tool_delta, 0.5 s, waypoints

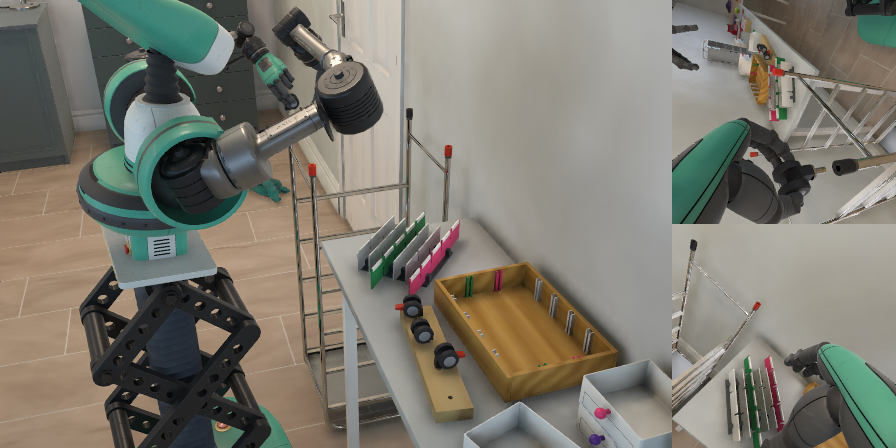R -13 532 1487, 0 100 0, 91 0 40, 96, tips 15 -12 123, 21 106 124, 4 106 125, -13 107 122, -28 104 102. L -160 662 1935, 56 81 17, -24 -4 97, 30, tips 15 -22 124, 24 -68 126, 6 -68 125, -10 -43 56, -22 -42 51. Base. Camera 927, -2 49 87, 100 3 0

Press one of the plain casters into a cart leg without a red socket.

R500500500 L503500506500500501485t501484496i499509498m499507498r500500500l500500500 B500500500
